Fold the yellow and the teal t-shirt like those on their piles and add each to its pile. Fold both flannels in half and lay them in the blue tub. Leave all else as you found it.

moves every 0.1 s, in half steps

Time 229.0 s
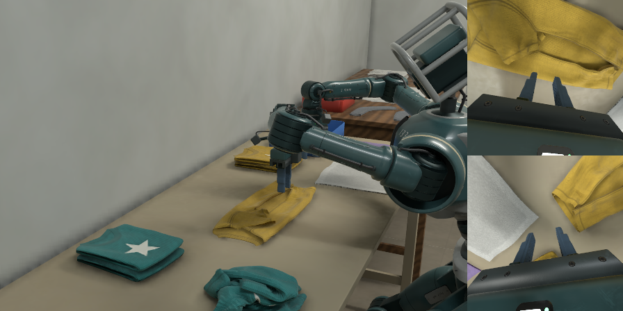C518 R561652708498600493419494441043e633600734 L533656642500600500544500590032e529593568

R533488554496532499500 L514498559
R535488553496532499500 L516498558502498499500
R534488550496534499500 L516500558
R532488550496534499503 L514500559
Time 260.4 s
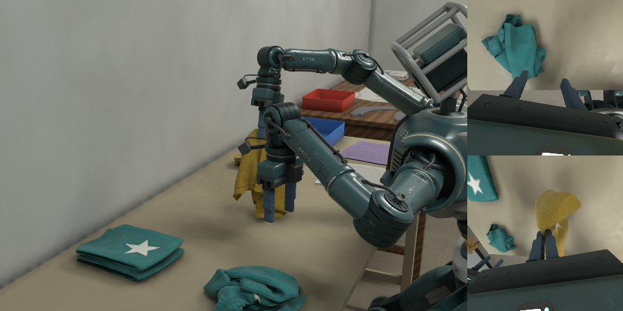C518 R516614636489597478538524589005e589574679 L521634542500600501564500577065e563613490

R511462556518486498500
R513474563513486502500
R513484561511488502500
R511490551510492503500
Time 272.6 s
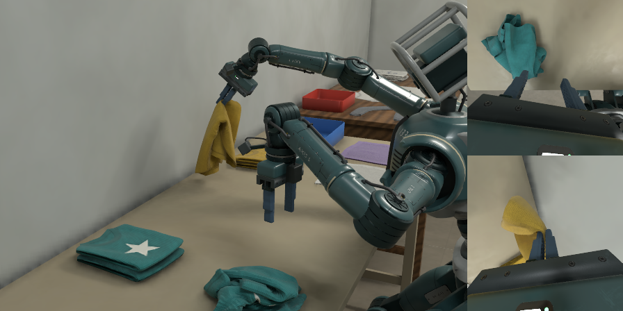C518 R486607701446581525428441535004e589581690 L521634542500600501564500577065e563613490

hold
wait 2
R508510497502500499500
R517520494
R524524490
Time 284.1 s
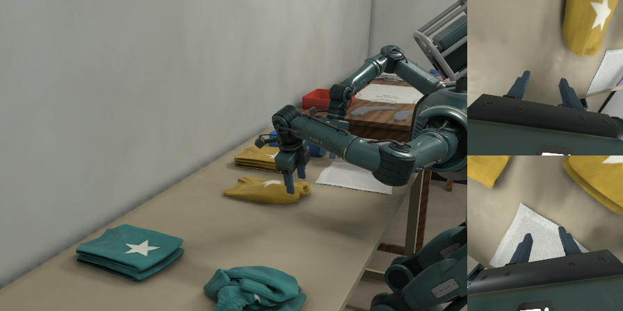C518 R576658725481596480464512592053e640584784 L540649630518593533551462578056e588613567

R471506470477528493500 L480518522512494492500
R471506470476526491500 L480518522513494494500
R469504471476526491500 L480518522511496494500
R469504472476526491500 L479518520510496492500
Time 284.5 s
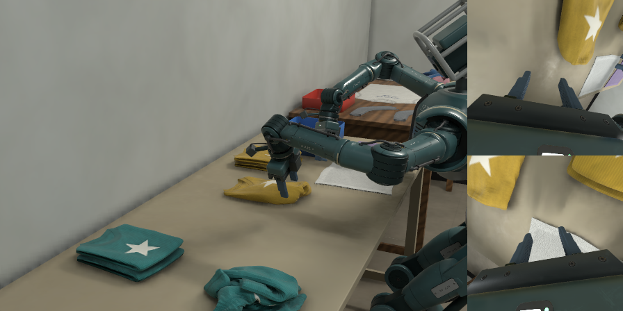C518 R569660719481592467484531594053e636589782 L535653634522588541546453576056e585613569

R471504472477526493500 L480516522510496492497
R471504472477524493500 L481516519511496494500
R472504474478522493497 L483514518511496494500
R475504477481522494497 L482514517511496494500
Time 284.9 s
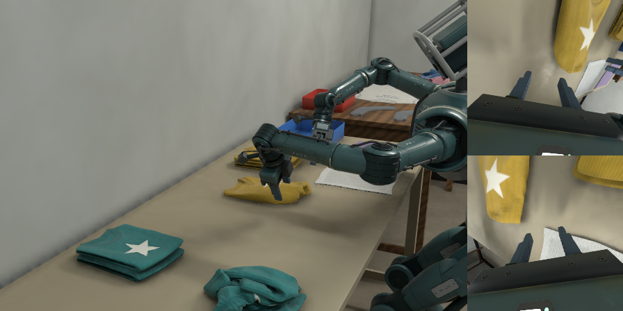C518 R563661713479587455503547588050e632594781 L531656638525584549541445573053e581614573

R475504477481522494500 L482514517509496495500
R475502477481520494500 L484514516509496495500
R478504478481518494500 L486512515509496495497
R479502482484518495500 L488510515507498496500
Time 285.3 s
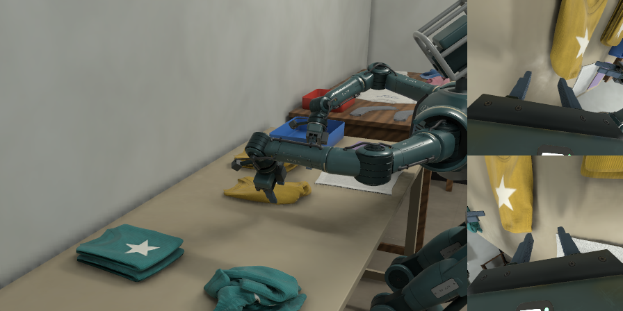C518 R558661708476581446518558579050e630599780 L528659642527579555536439570050e579616576

R482502483485516494500 L487508513507498496500
R482502485488514496500e497508497 L489510512507498496500e489498512
R485502486489512498500e494506494 L491510510505498496500
R488502489490510497500 L492506507503498497500
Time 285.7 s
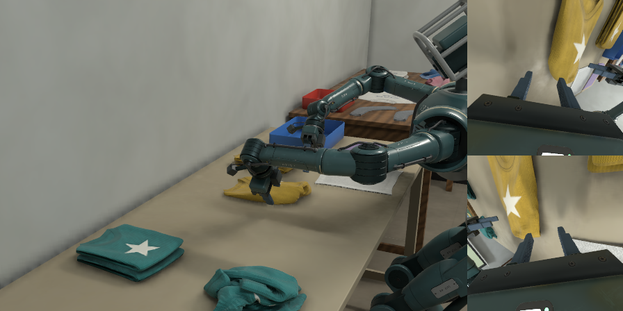C518 R554662705472576441528565571050e628601779 L525661644529575559534434568050e576616578

R489502493492508496500 L494504506504498499500
R494500496
R499500498498502501500
L500500500
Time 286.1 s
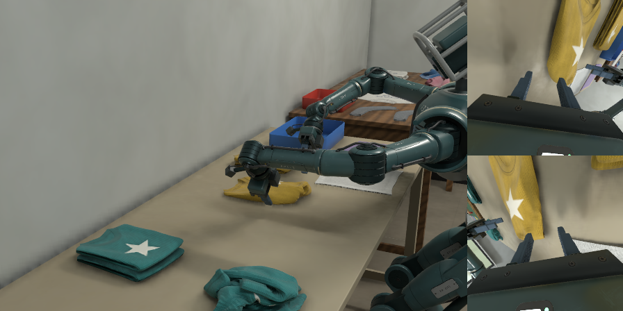C518 R553662704471574440532567567050e628602779 L525662645529574560533433567050e576617579

R500500500
hold
hold
L501500502
hold
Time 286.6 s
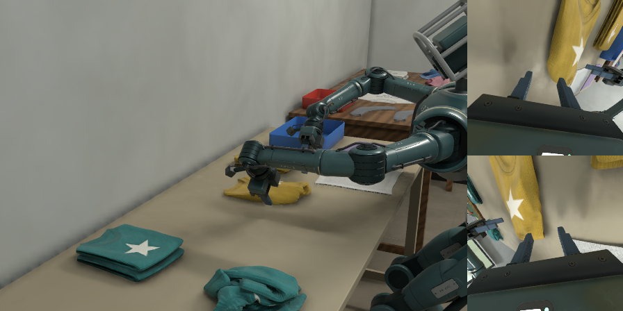C518 R553662704471574440532567567050e628602779 L525662645529574560533433567050e576617579

hold
hold
R499506498 L499504504
R498512494502500499497 L501510508499500498497
R497516491 L503516509
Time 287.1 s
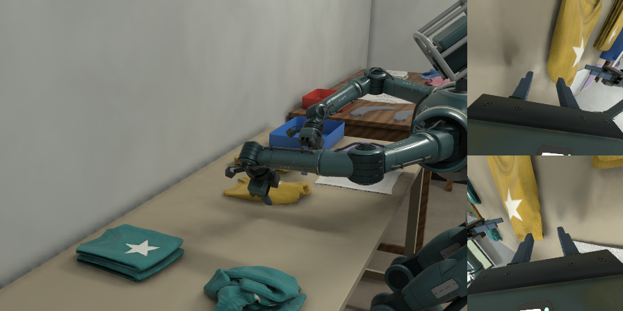C518 R552664703471575440532567567047e627602778 L525663646529574560532433567047e575617579

R496516489502500499497 L506518511498500501500
R495518487 L507518514
R495518485 L507518519498500501496
R493518481 L507518521
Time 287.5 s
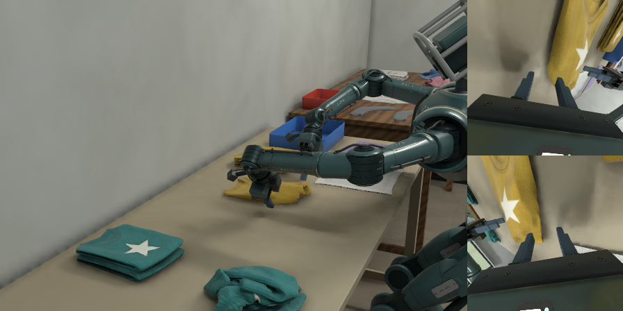C518 R551667700471575441532566568045e625604776 L526667650529575559532434568043e575618580

R491514480502500499497 L510514522
R490512478 L510510522498500501500
R490508478502500499500 L510508522
R490506476504500499500 L513506525498500501500
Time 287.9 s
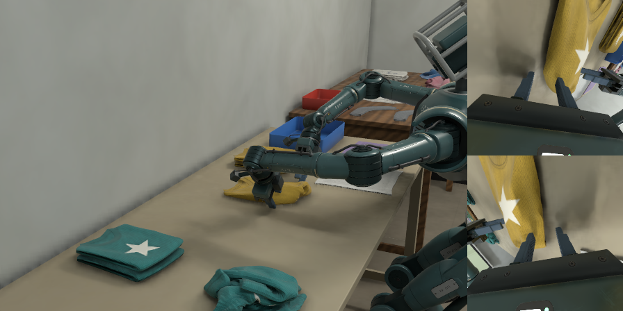C518 R549670695472576442533565569042e622605771 L528670655529576558533435568043e574619581

R487504475 L512504523498500501500
R487502475 L512500523
R488500479 L512500521
R490500478 L510500522
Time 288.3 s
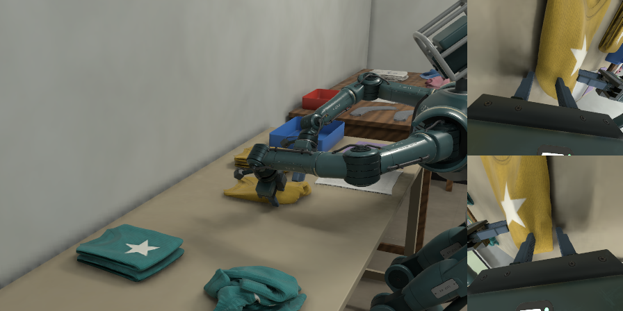C518 R547670690472577442533564569042e619605766 L531670660528576558533436569043e574619582

R491500480 L508500518
R492500484 L507500514500500500497
R494500489 L506500511500500500496
R498500494 L503500508500500500509
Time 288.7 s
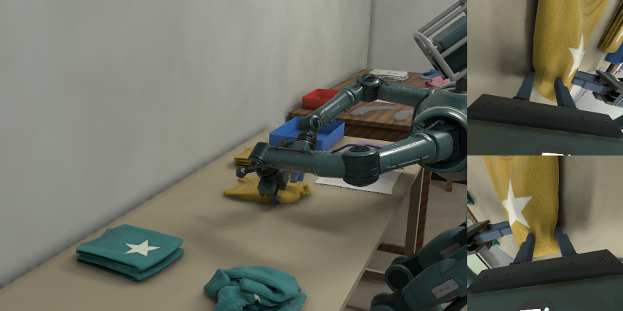C518 R545670687472577442533564569042e617606763 L532670663529576558533436569039e573619583

R499500498
hold
hold
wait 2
R501502502500500500490 L499502498500500500490
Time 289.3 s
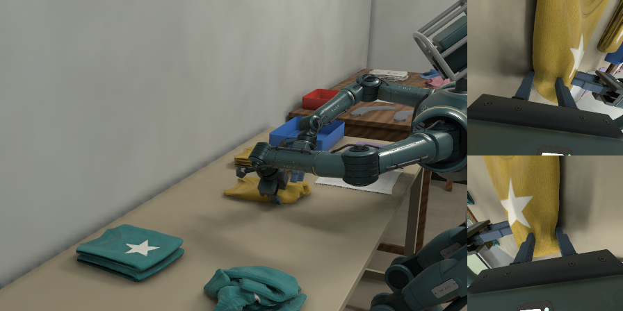C518 R545670686472577442533564569042e617606762 L532670663529576558533436569042e573619583

R501504504500500500490 L499504496500500500490
R502506506500500500490 L498506494500500500490
R501506504500500500490 L498506494500500500490
R501504504500500500490 L498504494501500502490
